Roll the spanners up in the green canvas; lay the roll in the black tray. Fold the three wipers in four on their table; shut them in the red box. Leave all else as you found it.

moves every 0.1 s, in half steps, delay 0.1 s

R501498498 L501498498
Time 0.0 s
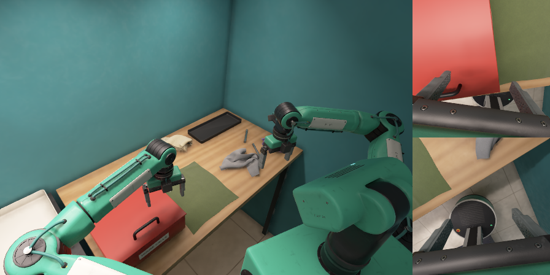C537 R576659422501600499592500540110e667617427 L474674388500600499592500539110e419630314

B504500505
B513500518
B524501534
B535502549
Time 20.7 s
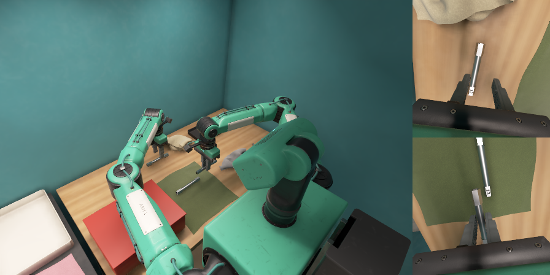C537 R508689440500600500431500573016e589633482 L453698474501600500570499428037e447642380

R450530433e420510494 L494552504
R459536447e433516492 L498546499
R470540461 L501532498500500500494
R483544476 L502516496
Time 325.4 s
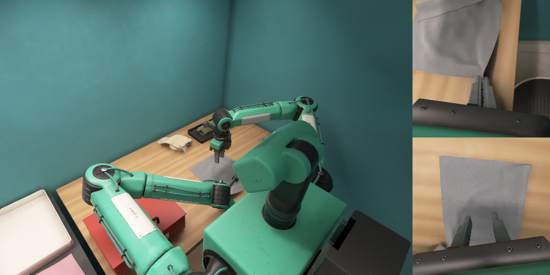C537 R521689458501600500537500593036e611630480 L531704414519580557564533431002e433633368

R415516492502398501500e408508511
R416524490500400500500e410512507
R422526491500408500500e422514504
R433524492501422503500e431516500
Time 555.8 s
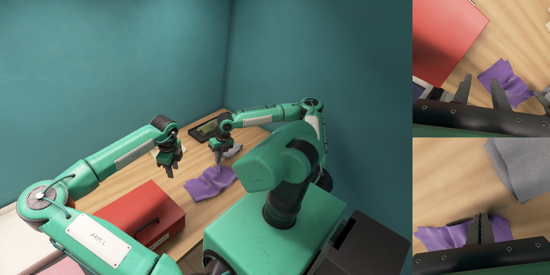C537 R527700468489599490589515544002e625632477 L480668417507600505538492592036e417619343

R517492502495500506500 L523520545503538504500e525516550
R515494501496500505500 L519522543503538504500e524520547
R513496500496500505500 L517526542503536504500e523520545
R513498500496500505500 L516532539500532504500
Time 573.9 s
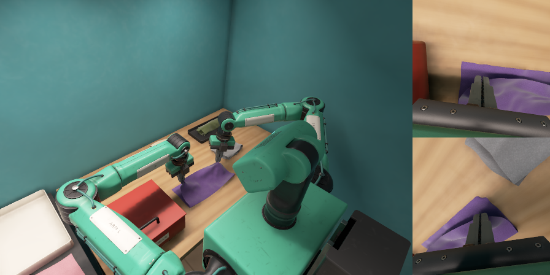C537 R524698465488599493598513515002e622631477 L484698432501599511577492564002e422636356

R491526509503510499500 L488526510501498503500
R491524509503510499500e484502505 L491524509500498504500
R492522507503508499500e482498505 L492522507500498504500
R496520505503508499500 L493520505501498503500
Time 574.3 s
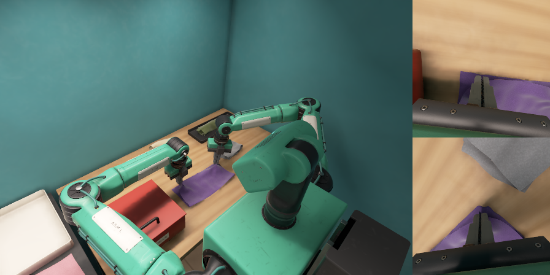C537 R523704468488599495599512508002e619631478 L481704435499599511576494565002e422639357

R496514503503510499500 L494514504501498503500
R497506501501510498500 L497508501
R500502500 L498502499
hold
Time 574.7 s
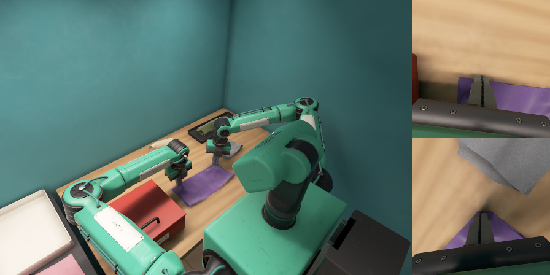C537 R522706469489599497599511502002e618632479 L481706436497599511576494565002e423640358

hold
hold
R499498497500500500510 L498498495500500500510
R501498498500500500515 L495500493500500500519
L492500489
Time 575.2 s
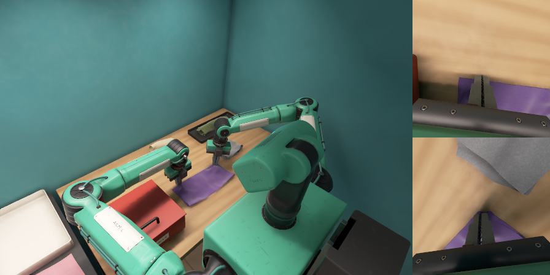C537 R522706469489599496599511502017e618632479 L480706436497599511576494565012e422640357

R503496499502500501509 L491500487500500500511
R502496501 L491500487
R503496504500500500503 L490498488
R504488506 L491490491
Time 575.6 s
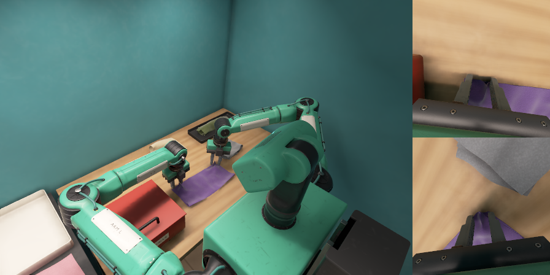C537 R523706469489599497599511503029e619632479 L478707434498599511576494565033e421640355

R504480511500500500503 L491478491502500501504
R502470510 L493466492
R502462510 L493460492500498500500
R498460504504494500500 L494456490499492497500
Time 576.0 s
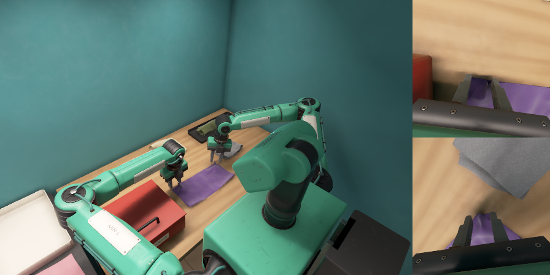C537 R523702472489599497599511503032e621631478 L476702432497599512576494565037e419637353

R495464496506488501504 L492452489499484497500
R495464488509484500500 L494450486500480496500e495470487
R493464483511484501500 L496446485502480496500e495468484
R490466479508484502500 L495446482502482496500
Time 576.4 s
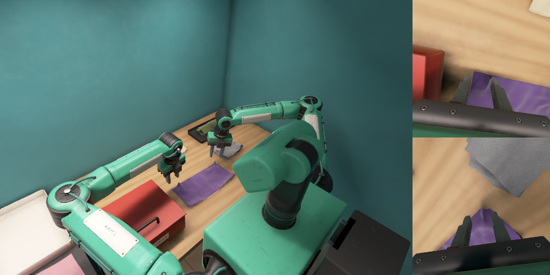C537 R522694471488599501599511512036e620628478 L475692430498599511567493574037e418630350

R489468477508484502504 L494446479500482496500
R488472479508484502500e487480500 L493448479500480496500
R489478477509484500503 L494452475500480496500
R489484477509486500500 L491456469500474496500
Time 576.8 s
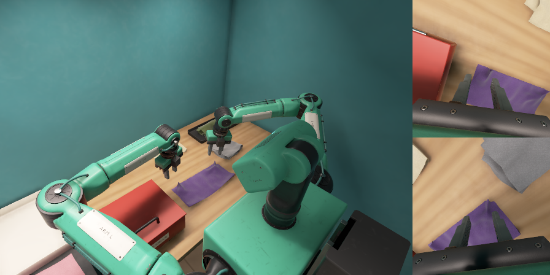C537 R520688467487599505596511525043e618624478 L473681427499599512555491583037e417625345

R489488477510486503503 L490460462499468493500
R490490475510486503500 L488462452499468493500
R489492472511486501503 L488462443499468493500
R487492471511486501500 L486464433499466493500
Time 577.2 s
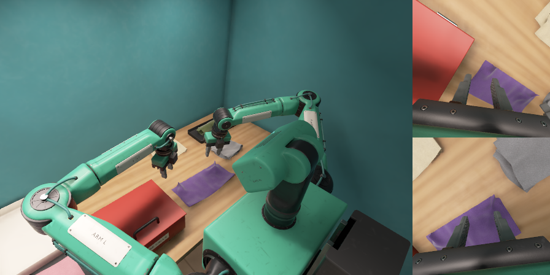C537 R518686462485598511593510536049e615622478 L471672418501599511535489593037e413622336

R487492471509486500503 L486466429499466493500
R489492472509486500500 L486470429498466495500
R489494472510486503503 L486472429498466495500e484484432
R491496473510486503500 L486476433499466493500
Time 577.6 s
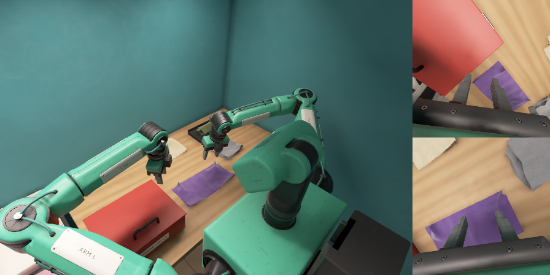C537 R515685457483597517589507546055e610620478 L468665403502599511509489599037e409618322

R492496471509486500500 L488480438499466493500
R490498471508488502500 L488484443497466492500
R489502472506490501503e473488500 L488488443496466494500
R492504471506492501500 L488488443496466494500
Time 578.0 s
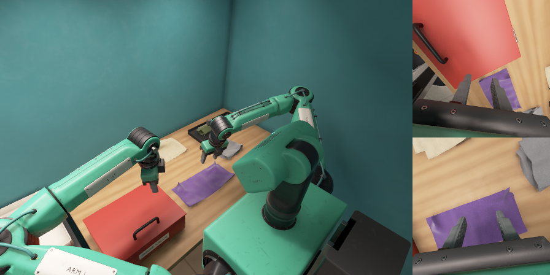C537 R513685451480596521584505555058e606618479 L465661390505599511483490598037e407617308

R490504471505492503500 L488488443496466494503
R490508471505492503500 L490490444497466492500
R492508471505492503500 L490492448497466492500
R493508474506492501500 L491492455496466494500e502498450
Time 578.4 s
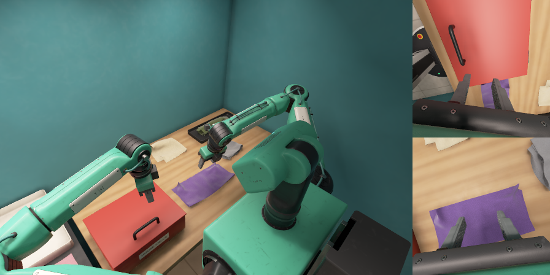C537 R510686445478595524580504560058e600617479 L462659379507599511458493590040e406618295

R495506478506490501504 L493494461495466493500e504494455
R496504485505490503500 L494494471496466494500e503498466
R498502490505492503500 L499496479496468494500
R500502496 L500498491497480496500
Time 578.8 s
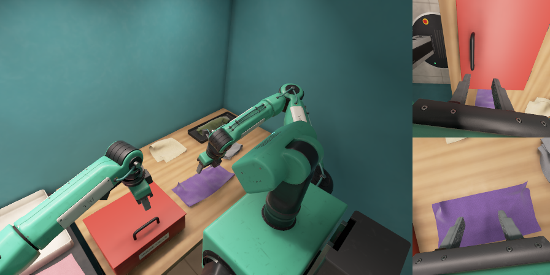C537 R509687441475593526576502565062e597617479 L460659372509599510438497579040e406617288

R501500498502498501500
hold
L503498499500500500500
hold
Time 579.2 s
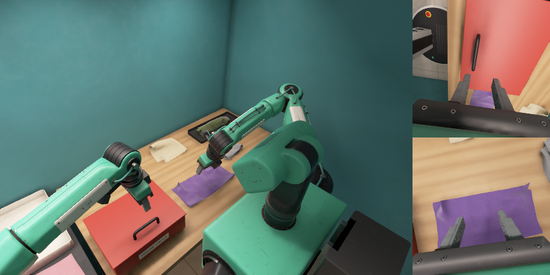C537 R509688441474593527575501566062e596617479 L460658371510599510431500573040e406617287

hold
R502506496
R502516496502500501500
R502526496
R503534495502498501500
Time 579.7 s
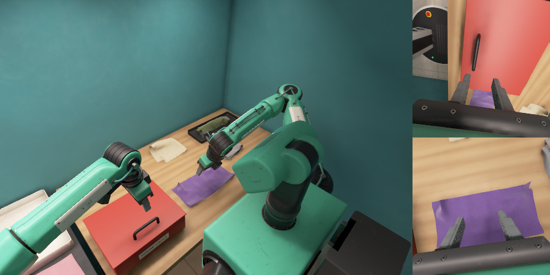C537 R509690441474592528575501566062e595619479 L460658371510599510431500573040e406617287

R503538495504498502500e483514503
R503538495
R502536496504500502500
R501536498
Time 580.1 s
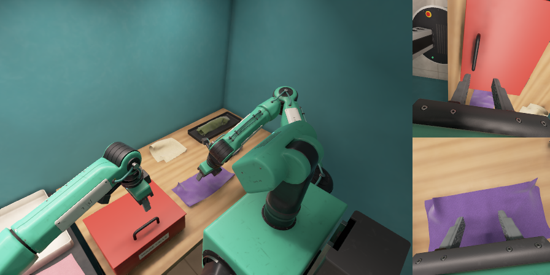C537 R509699440473592529574500567062e592622480 L460658371510599510431500573040e406617287

R501532498
R503528499500498500500
R503520499
R501514498
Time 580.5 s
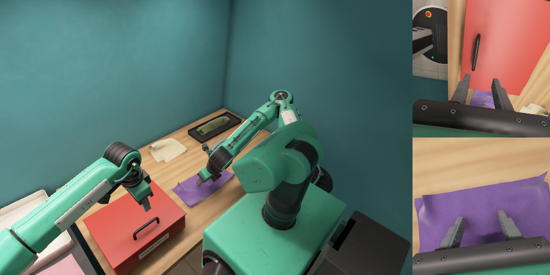C537 R509706440473591530574500568062e590627481 L460658371510599510431500573040e406617287

R501506498
hold
R503500499500500500494
hold
